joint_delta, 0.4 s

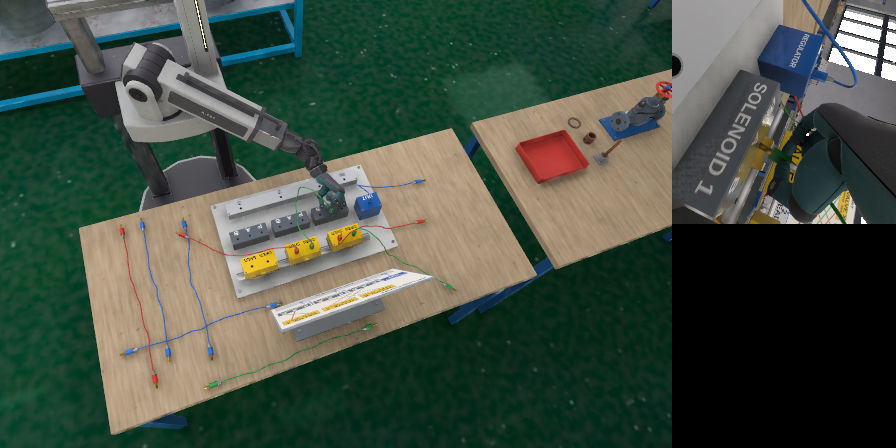R joints -57 67 65 -84 -41 27, 525 443 891, 80 -41 -44, 45 89 -1, 0, tips 18 36 104, 19 59 105, 7 32 72, -8 29 65, -17 31 57. Torso joints 708. Base. Camera 1155 91 2276, -38 23 -90, 35 93 9

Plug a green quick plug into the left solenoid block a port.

R490496501499491507500t500502497i501496498m500500500r500500499l501500501 B500500500
